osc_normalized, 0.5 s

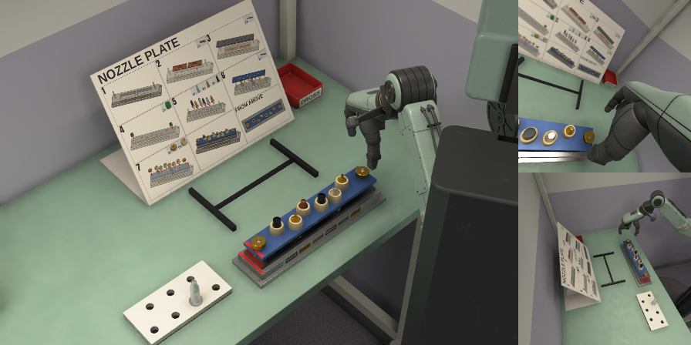R 464 274 146, 0 0 -100, 82 57 0, 55, tips 20 5 149, 20 105 150, 8 52 90, -13 48 80. Base. Camera -728 100 1235, 68 22 -70, 30 -96 -2

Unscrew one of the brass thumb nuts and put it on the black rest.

[-0.013, -0.019, -0.048, 0.003, 0.003, -0.034, 0.53, 0.000, 0.094, 0.000, 0.000, -0.086, -0.001, 0.000, 0.000, 0.000, 0.000, 0.000, 0.000, 0.000, 0.000, 0.000]
